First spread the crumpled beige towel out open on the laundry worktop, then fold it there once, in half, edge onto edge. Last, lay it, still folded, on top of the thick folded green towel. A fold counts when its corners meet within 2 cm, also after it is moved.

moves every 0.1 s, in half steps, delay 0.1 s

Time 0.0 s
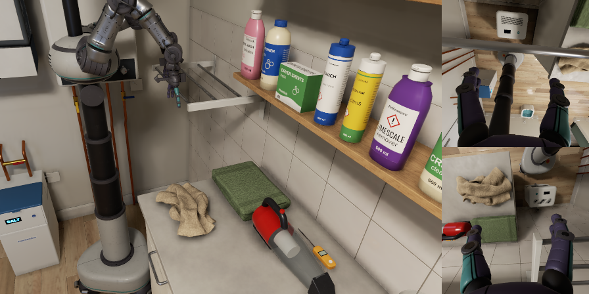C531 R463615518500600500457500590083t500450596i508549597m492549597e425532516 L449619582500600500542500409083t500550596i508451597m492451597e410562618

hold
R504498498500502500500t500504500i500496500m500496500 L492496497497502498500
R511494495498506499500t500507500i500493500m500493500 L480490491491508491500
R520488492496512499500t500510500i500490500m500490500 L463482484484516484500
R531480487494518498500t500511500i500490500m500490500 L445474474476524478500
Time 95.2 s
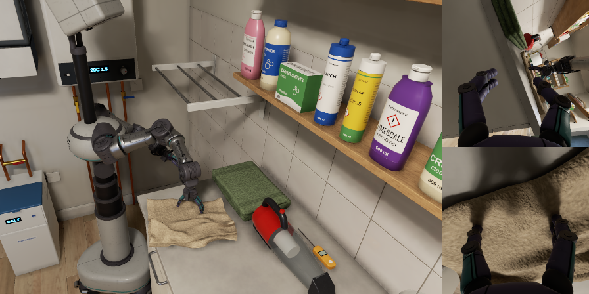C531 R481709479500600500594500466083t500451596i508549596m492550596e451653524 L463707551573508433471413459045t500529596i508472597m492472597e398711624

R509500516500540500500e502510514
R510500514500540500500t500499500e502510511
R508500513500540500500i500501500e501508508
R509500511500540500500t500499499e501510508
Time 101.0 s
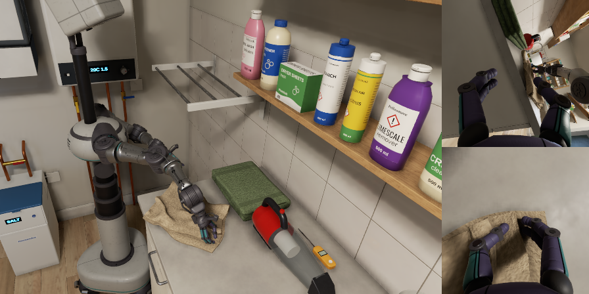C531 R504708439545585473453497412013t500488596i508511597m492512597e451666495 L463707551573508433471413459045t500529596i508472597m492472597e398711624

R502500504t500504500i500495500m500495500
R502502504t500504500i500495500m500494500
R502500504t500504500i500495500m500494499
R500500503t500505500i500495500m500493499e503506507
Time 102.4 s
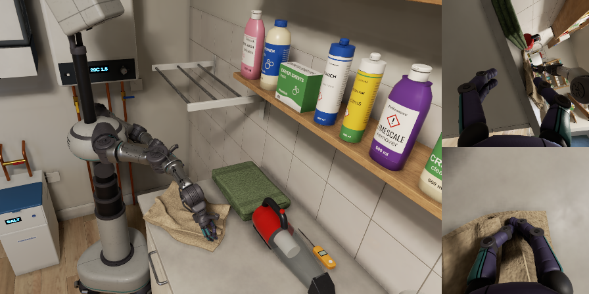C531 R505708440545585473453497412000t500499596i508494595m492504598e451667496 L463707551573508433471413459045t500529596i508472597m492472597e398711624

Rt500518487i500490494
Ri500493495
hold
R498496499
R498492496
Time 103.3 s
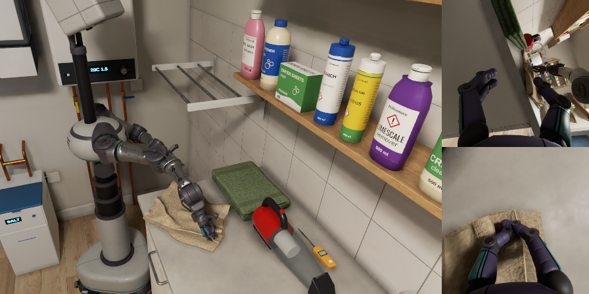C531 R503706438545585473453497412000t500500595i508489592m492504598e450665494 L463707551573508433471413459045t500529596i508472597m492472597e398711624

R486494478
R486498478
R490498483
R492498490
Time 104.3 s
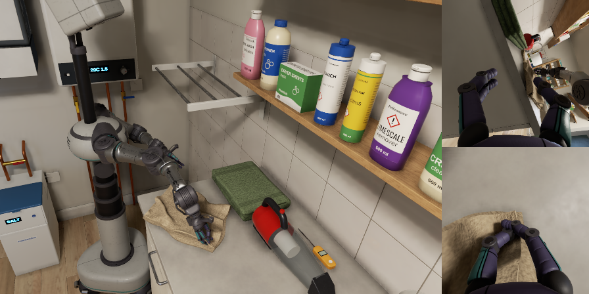C531 R500705433545585473453497412000t500500595i508489592m492504598e448665490 L463707551573508433471413459045t500529596i508472597m492472597e398711624

R494500488
R494504488i500495496
R494508491t500509493i500503500m500488493
R495508494t500493500i500517504m500504498
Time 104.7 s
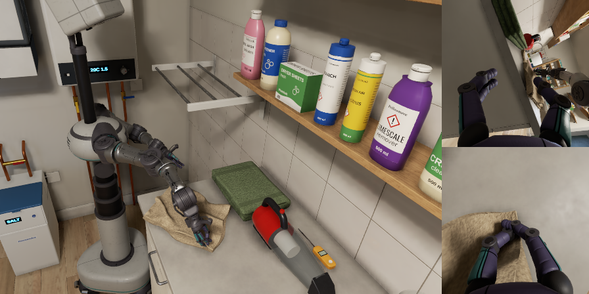C531 R499705431545585473453497412000t500500595i508489592m492504598e447666488 L463707551573508433471413459045t500529596i508472597m492472597e398711624

R498506496t500481501i500525505m500515499
R500502497t500478501i500527504m500518499
R498500496t500475502m500517499
Rt500489500i500514501m500508499
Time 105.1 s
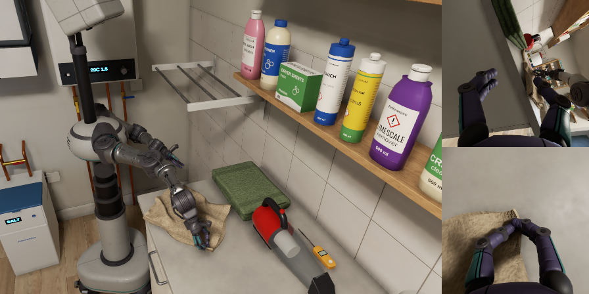C531 R498707430545585473453497412018t500484596i508511597m492516597e447667487 L463707551573508433471413459045t500529596i508472597m492472597e398711624

R498500499t500497500m500502500
R498500499t500502500
hold
R498498499
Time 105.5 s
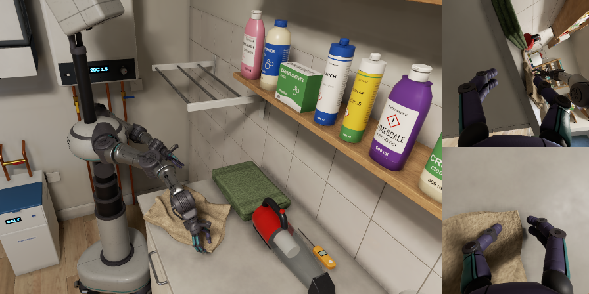C531 R498707429545585473453497412031t500478596i508520597m492521597e447667487 L463707551573508433471413459045t500529596i508472597m492472597e398711624

R498496499
R498490499
R498476506
R498464513t500498500i500502500m500502500
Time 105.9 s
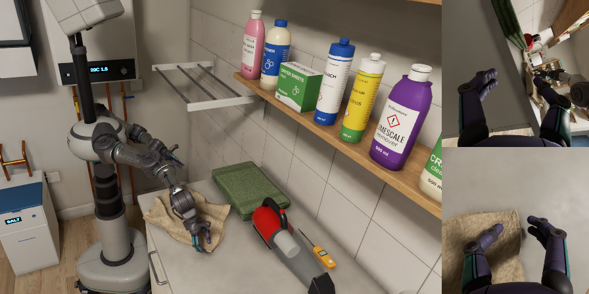C531 R498705429545585473453497412030t500479596i508520597m492521597e447665487 L463707551573508433471414459045t500529596i508472597m492472597e398711624

R497454525502500501500t500495500i500506500m500505500
R495450538504500505500t500491500i500509500m500509500
R495454555505500511500e514470554
R495458570508500513500m500505500
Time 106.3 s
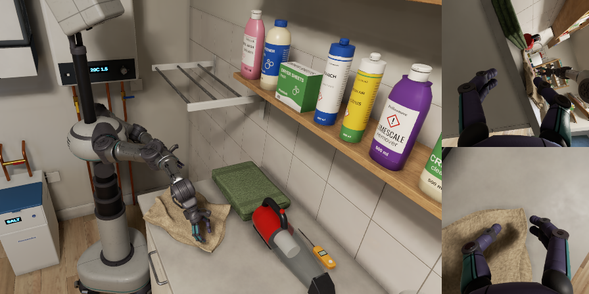C531 R497695436543587475453497412042t500473596i508526597m492526597e449658496 L463707551573508433471414459045t500529596i508472597m492472597e398711624

R494460579510502514500
R493462580510502517500
R494464579510502517500
R494468571510502514500
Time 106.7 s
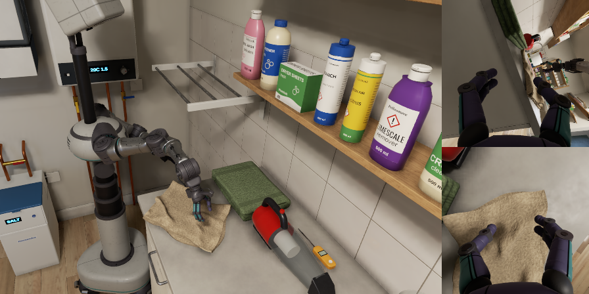C531 R496687453533592481452498412048t500470596i508529597m492529597e451652508 L463707551573508433471413459045t500529596i508472597m492472597e398711624

R497476554508500510500
R498484535504500508500
R499492516
R499496504502500501500
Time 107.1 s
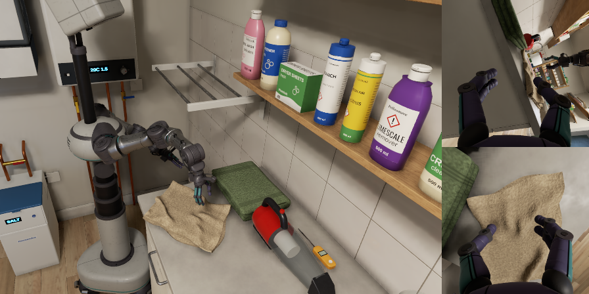C531 R496683463526595485452499412048t500470596i508529597m492529597e450649513 L463707551573508433471413459045t500529596i508472597m492472597e398711624

hold
hold
R498508510499502504500t500502500i500498500m500498500e505512513
R496516527500504510500t500506500i500496500m500496500
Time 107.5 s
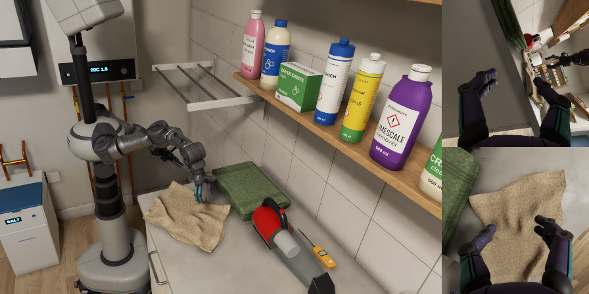C531 R495683464525596485452499412048t500470596i508529597m492529597e451650514 L463707551573508433471414459045t500529596i508472597m492472597e398711624

R492526546501508516500t500502500i500499500m500499500
R486534561501512520500i500499500m500499500
R484540572500514524500
R486544576502514526500
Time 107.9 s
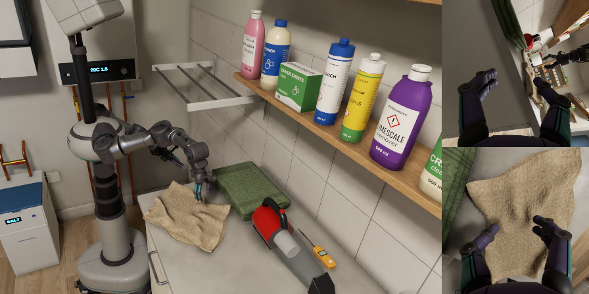C531 R493689475512598484446493416043t500473596i508527597m492527597e452654524 L463707551573508433471413459045t500529596i508472597m492472597e398711624

R486546573502514526500e500534549
R486546568501512523500e502540543
R489544554500508517500e499530533
R492544536500506510500e498522523
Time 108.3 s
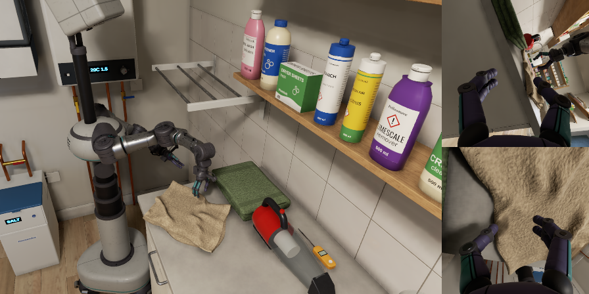C531 R491699490493599485441484421043t500472596i508527597m492527597e452661534 L463707552573508433471413459045t500529596i508472597m492472597e398711624

R495542518501504506500e500524514
R497538508
R498528503
R497518500t500502500i500498500m500498500
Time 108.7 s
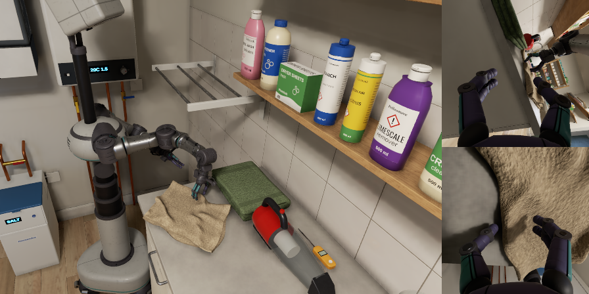C531 R490708494489598486439482423043t500472596i508527597m492527597e452666536 L463707551573508433471413459045t500529596i508472597m492472597e398711624

R497508498t500505500i500495500m500495500
R498502496
R496500495t500505501i500495500m500495500
R496500495t500505501i500495500m500495500
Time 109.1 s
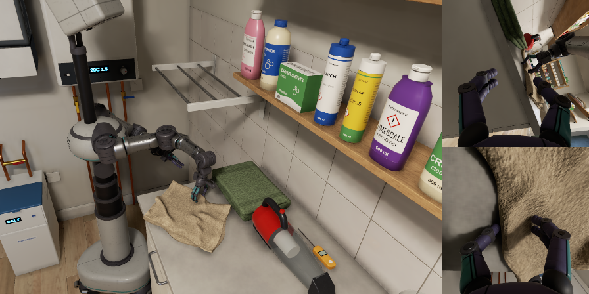C531 R489709494489598486439482422037t500476596i508524597m492524597e452666536 L463707552573508433471413459045t500529596i508472597m492472597e398711624

R496500495t500505500i500495500m500495500
R495500494t500505500i500495500m500495500
R495500494t500506500i500495500m500495500
R496498495t500506500i500494500m500495500
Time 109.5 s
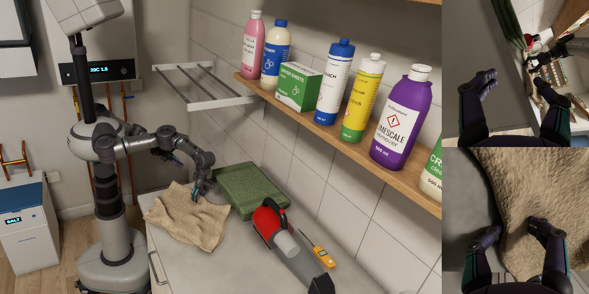C531 R488709492489598486439482422028t500480596i508519597m492519597e452666536 L463707551573508433471413459045t500529596i508472597m492472597e398711624

R496498495t500506500i500494500m500495500
R496500495t500506500i500494500m500494500
R496500495t500507499i500494499m500494499
R496500495t500507499i500493499m500494499
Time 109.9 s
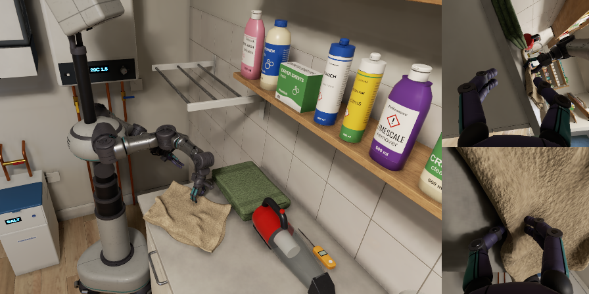C531 R487709491489598486439482422020t500484597i508515597m492515597e452665536 L463707552573508433471413459045t500529596i508472597m492472597e398711624

R497500493t500508499m500493499
R496500495t500507499i500494500
R498500496t500507499i500495500m500495500
Rt500508499i500494500m500494500
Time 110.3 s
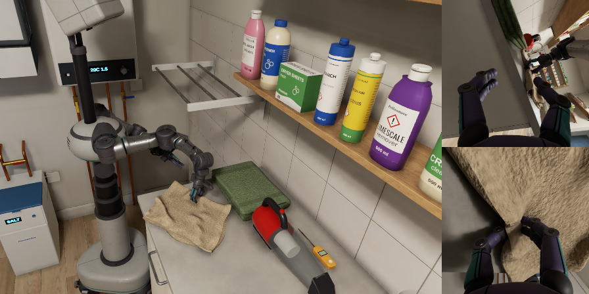C531 R487709490489598486439482422012t500488597i508511597m492511597e452665536 L463707552573508433471413459045t500529596i508472597m492472597e398711624

Rt500503499i500494500
Ri500493499m500493499
R500502500i500494499m500492499
Ri500498499m500491499
Ri500498499
Rt500510497i500494498m500493497
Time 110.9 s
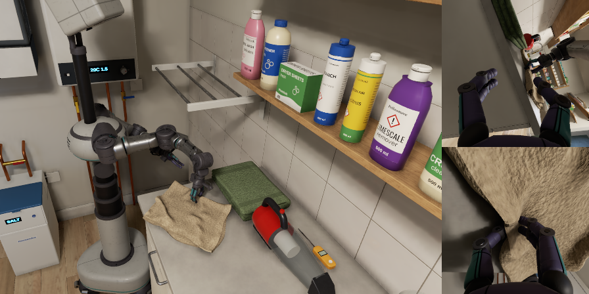C531 R487709490489598486439482423011t500486598i508509598m492507599e452665536 L463707551573508433471414459045t500529596i508472597m492472597e398711624

Rt500519491i500486494m500486492
Rt500527484i500480490m500480488
Rt500527482i500479488m500478487
Rt500525483i500480489
Rt500525484m500479488
hold
R502498501501502498500
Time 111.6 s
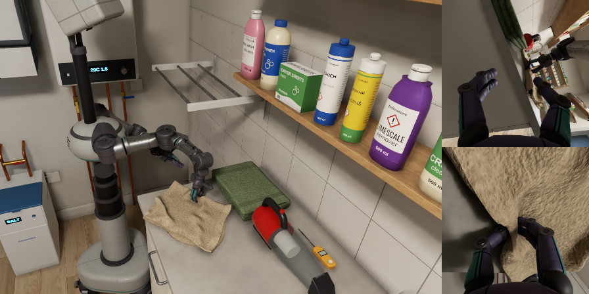C531 R487709490489598486439482422005t500490596i508506596m492506597e452665536 L463707551573508433471414459045t500529596i508472597m492472597e398711624

R502492501502506497500
R502484504503514495500
R502476504505518493500
R504470505507522493500
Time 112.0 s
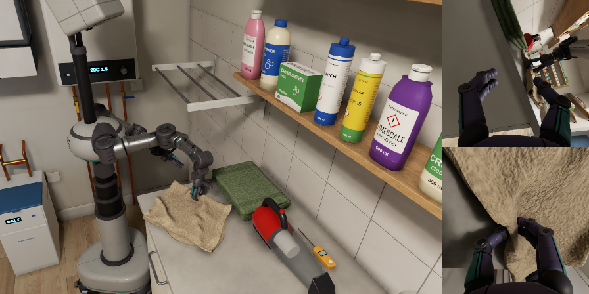C531 R487706491491599489432486428005t500490596i508506596m492506597e452663535 L463707551573508433471413459045t500529596i508472597m492472597e398711624

R505468503507524493500
R505466503509526491500
R502466504509526491500
R502470504506522492500i500482490e498488496
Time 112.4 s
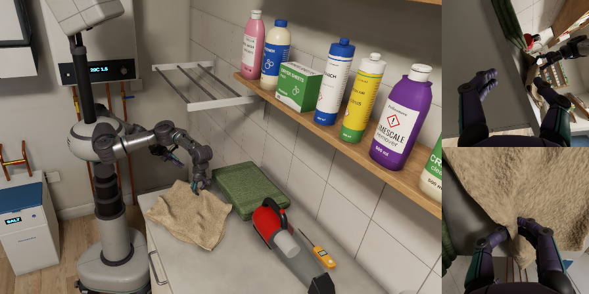C531 R488699492496600496419495441004t500490596i508506596m492506597e451658533 L463707551573508433471413459045t500529596i508472597m492472597e398711624

R503472502505520493500e498490496
R503480502505516496500e498492496
R502486501502510497500
R500494503501504498500
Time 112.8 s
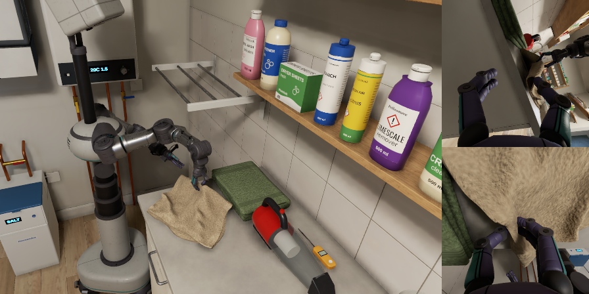C531 R489694492500600499413499451004t500490596i508506596m492506597e451656533 L463707551573508433471414459045t500529596i508472597m492472597e398711624

hold
hold
hold
hold
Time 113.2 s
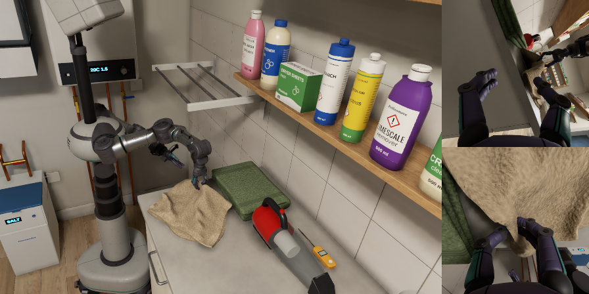C531 R489694492500600500413499451004t500490596i508506596m492506597e451656533 L463707551573508433471413459045t500529596i508472597m492472597e398711624

hold
R498498499
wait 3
R506494502500504497500
R515488503501506496500
R527478504501510491500
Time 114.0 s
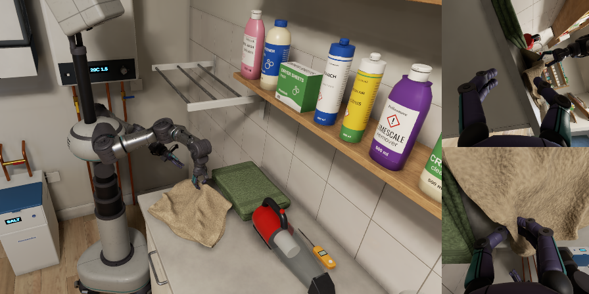C531 R491693493501600500412501453004t500490596i508506596m492506597e451656532 L463707552573508433471413459045t500529596i508472597m492472597e398711624

R538472505502514487500
R546470508503514482500
R550472513500512478500
R553480518500510473500
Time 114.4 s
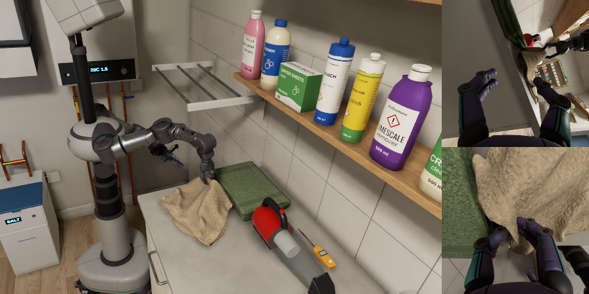C531 R500687494514599500409513461004t500490596i508505596m492506597e451653528 L463707551573508433471414459045t500529596i508472597m492472597e398711624

R557486520501508467500
R557490523502506465500e501508508
R559492524501506464500
R557494523500506466500
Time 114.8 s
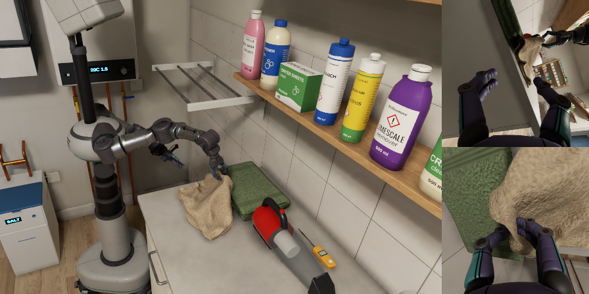C531 R513685499538592499413535466004t500490596i508505596m492505597e451655530 L463707551573508433471413459045t500529596i508472597m492472597e398711624

R549496520502504470500
R536496515502504477500
R525496510501502484500
R513498506
